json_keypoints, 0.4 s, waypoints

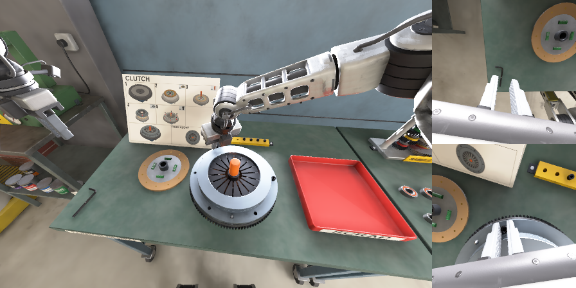R 483 -3 118, 27 12 -96, 41 -91 0, 12. L 419 420 232, 0 0 -100, -34 -94 1, 22. Base. Head 0 45. Camera 121 0 489, 71 0 -71, 0 -100 0
{"right": {"points": [451.6, -17.1, 232.5, 476.8, 11.9, 117.8, 490.0, -17.0, 117.7]}, "left": {"points": [419.7, 420.2, 352.2, 412.1, 400.1, 232.3, 426.2, 439.3, 232.0]}, "base": [0.0, 0.0, 0.000], "head": [0.001, 0.786]}

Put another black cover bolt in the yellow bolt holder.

{"right": {"points": [453.2, -20.5, 238.5, 478.3, 6.1, 123.8, 488.5, -11.2, 123.7]}, "left": {"points": [420.3, 420.3, 353.0, 412.7, 400.1, 233.1, 426.8, 439.4, 232.9]}, "base": [0.0, -0.1, 0.000]}
